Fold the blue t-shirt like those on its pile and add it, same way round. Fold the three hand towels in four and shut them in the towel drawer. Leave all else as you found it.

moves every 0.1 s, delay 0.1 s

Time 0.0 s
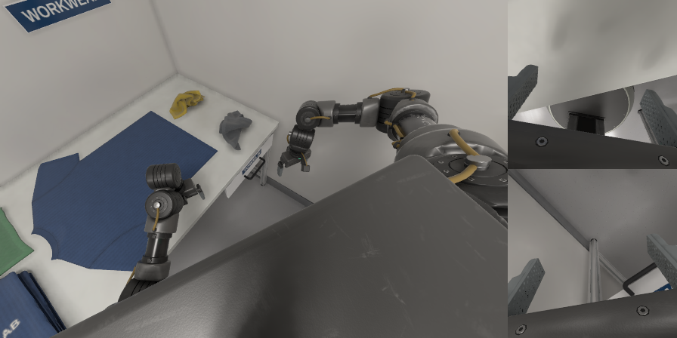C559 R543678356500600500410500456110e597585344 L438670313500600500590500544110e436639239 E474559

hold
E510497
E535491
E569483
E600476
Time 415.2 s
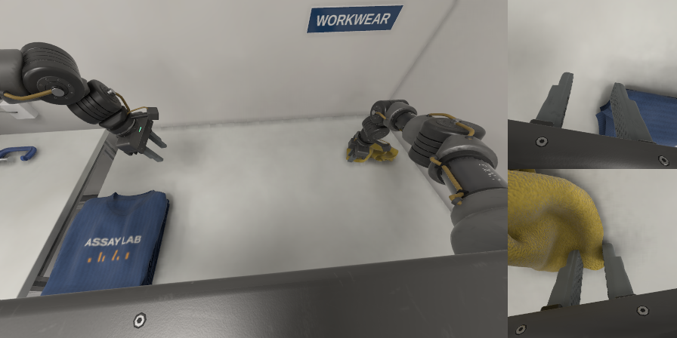C555 R615673386503599513475513404022e609579322 L428616346525596513500514401041e369531295 E495555

R502505503
R502505503501500499495
R502505504
R502505504501500500496
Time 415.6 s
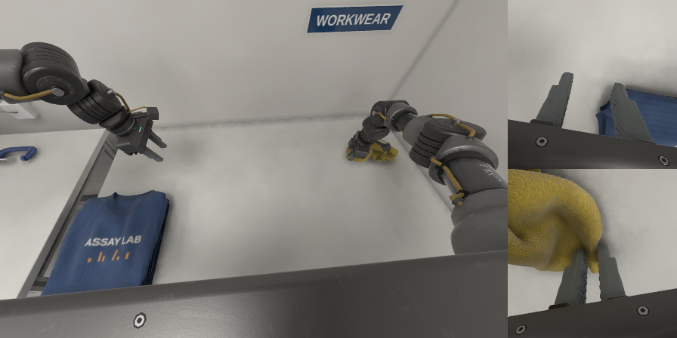C555 R616673387504599514475515404013e610579322 L428616346525596513500514401041e369531295 E495555

R502505504
R501504503501500500497
R501504503
R501504503
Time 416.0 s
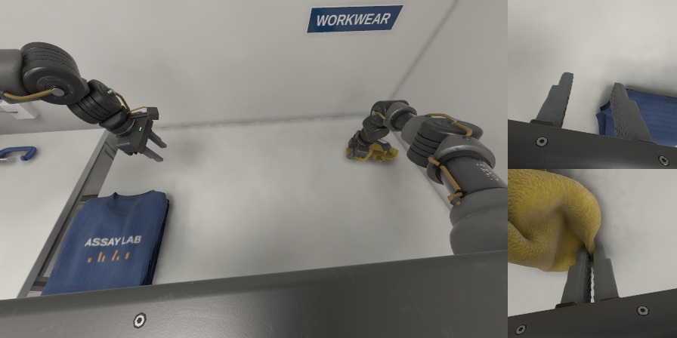C555 R616673388504599515475516405005e608579322 L428616346525596513500514401041e369531295 E495555

hold
hold
R501505501499500500490
hold
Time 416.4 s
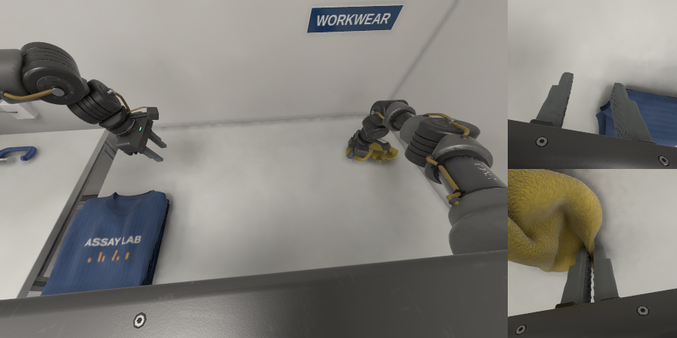C555 R616673389504599515475516405004e608579323 L428616346525596513500514401041e369531295 E495555

hold
R500505500500500500500
hold
hold
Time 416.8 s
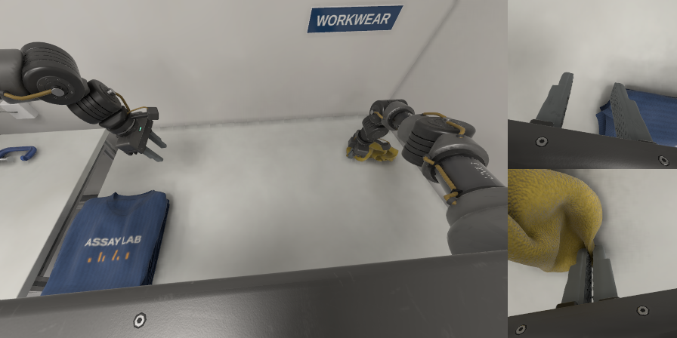C555 R616673389504599515475516405004e606579323 L428616346526596513500514401041e369531295 E495555

hold
hold
R501496499500499500500
R501486499
R501478498500499500500
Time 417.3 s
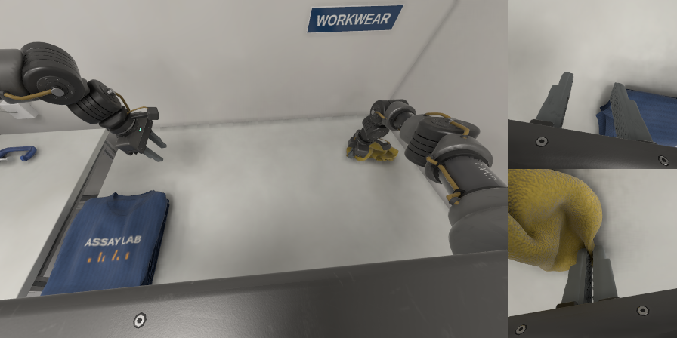C555 R616671388504599515476516404004e609578322 L428616345525596513500514401041e369531294 E495555

R499473497501499500500
R499472496
R499471496501499500500
R499472497500498500500
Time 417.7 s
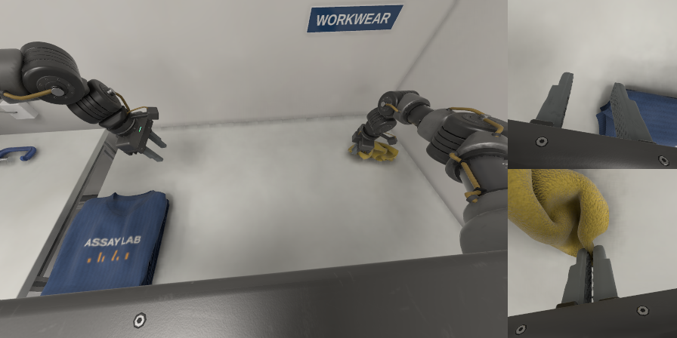C555 R616661387504598517477517404004e617572319 L428616345525596513500514401041e369531295 E495555

R500472496e514481494
R499470496500498500500e513481495
R498469495501498500500e515481493
R495467495
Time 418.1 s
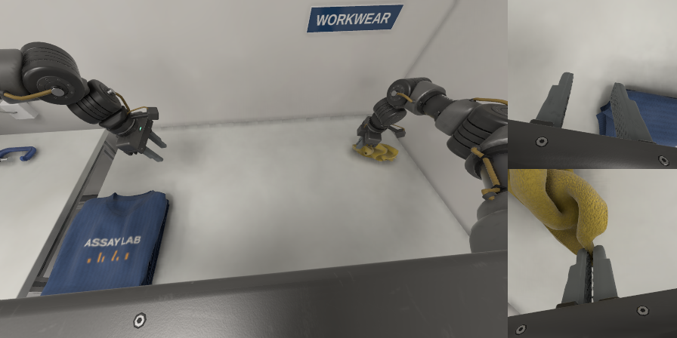C555 R615650386504598517479518404004e623566316 L428616345525596513500514401041e369531294 E495555

R495466495501498500500
R493465494501498500500
R492465493501497500500e511481493
R490463493502497500500e511475493
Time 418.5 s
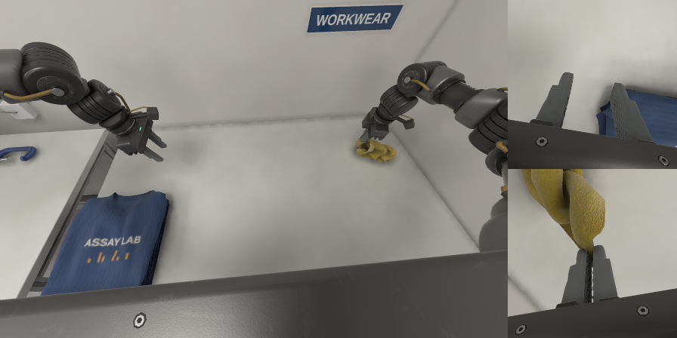C555 R613637384504598519482520404004e627559313 L428616345525596513500514401041e368531294 E495555

R489463492e509469494 Le500500500
R487463491501498500500e507468495 L501500499500500498500
R487464491501497500500e506467494 L502500499500500495503
R486465491501497500500e503466495 L504501500500500494500
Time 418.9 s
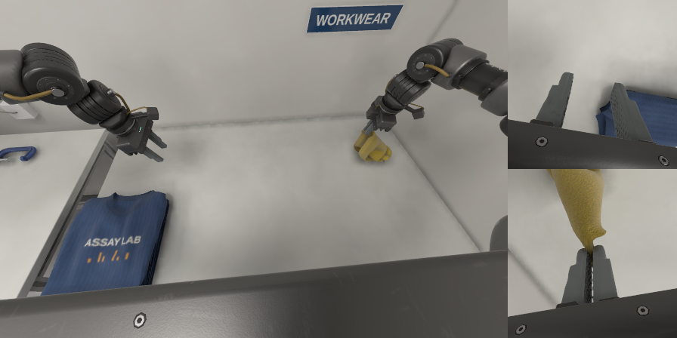C555 R609624381503598522485522404004e630548311 L428616345528595513500513401041e368532294 E495555

R485466490501497500500e502468495 L505502500499500493505
R485467490501498500500e500467495 L507502499499500493500
R485469490501498500500e499468495 L508502499499499493500
R483471489500497500500e496467496 L509504498499499494500
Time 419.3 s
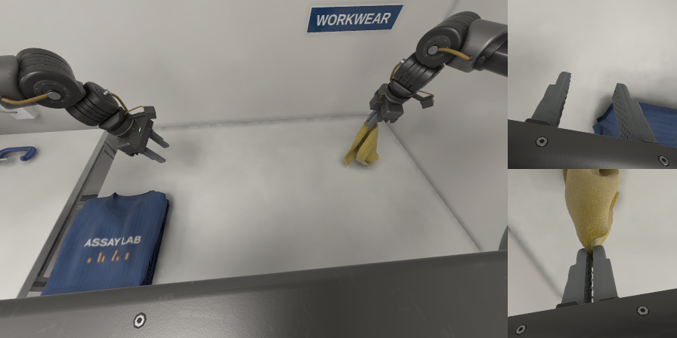C555 R603611377503597524488524404004e631535309 L431617345536593512502512401046e366535292 E495555

R480471488499497500500e493467497 L510504498499500494503
R477472487498497500500e490466498 L511505498500500494500
R474472486498497500500e488467499 L512505498500500493500
R471472485498496500500e487468499 L513505498500499493500
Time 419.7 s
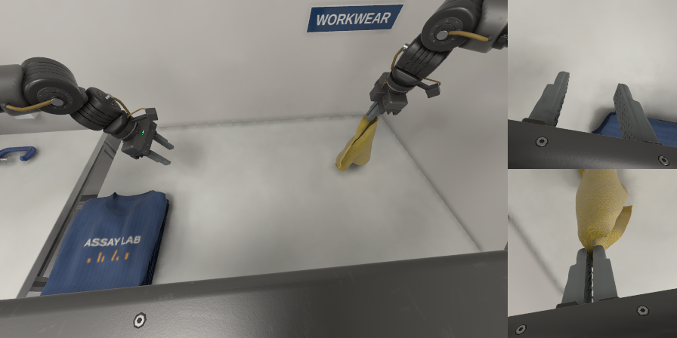C555 R596602373502597523491523403004e629526308 L434618345542590512503511401049e365537292 E495555

R468473484498496500500e484468499 L514506498499500493503
R466475484498496500500e484472500 L515506498499500494500
R465475483498497500500e483476501 L516506498499500493500
R464476483498497500500e483478502 L516507498499500493500
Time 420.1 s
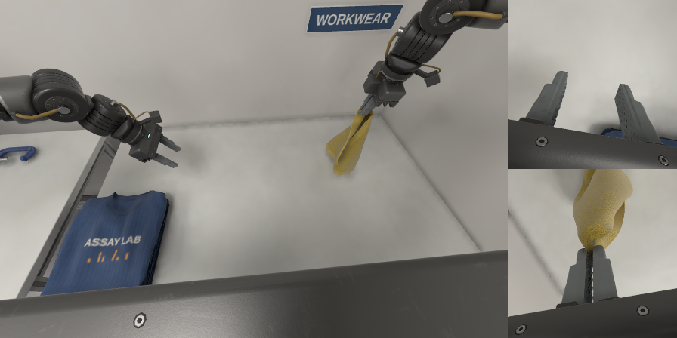C555 R583591366501598521495521402004e622512308 L440621344550586511504510401052e365542293 E495555

R464478483498497500500e480474500 L516508497499500493503
R464479483498496500500e479474500 L517507498500500494500
R465481484498496500500e480479501 L517507497500499494500
R467482484e482484502 L517507498500499493500
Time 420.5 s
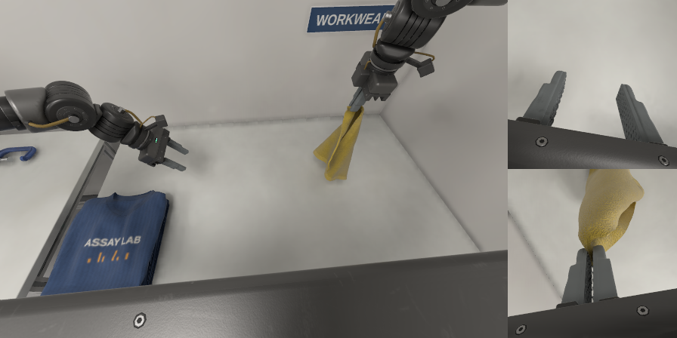C555 R571584361500598519499519402004e617505308 L446623343557582510505509401055e365545293 E495555

R469485485498497500500e482486502 L517507497499499493503
R471487486498497500500e481485501 L517507498499500493500
R470488486498497500500e478480499 L517507497499500494500
R470489486498498500500e478480498 L517507498499500494500
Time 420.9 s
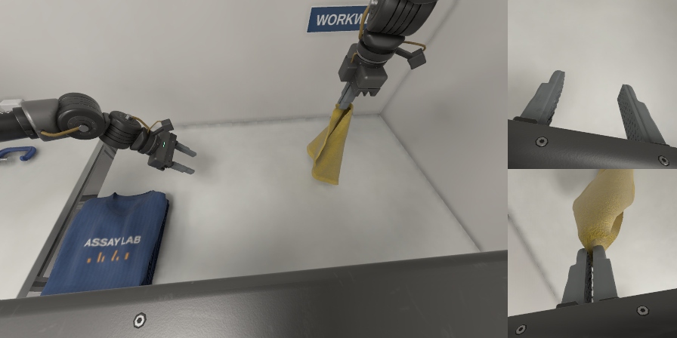C555 R559578355500599517502517401004e610499309 L452626342563577510507507400058e365550294 E495555

R470489485497498500500e478484500 L516507498499500494503
R471490485497498500500e480489502 L516506498500500493500
R471490486497498500500e480490502 L516506498500499493500
R472492487498498500500 L515506498500499493500
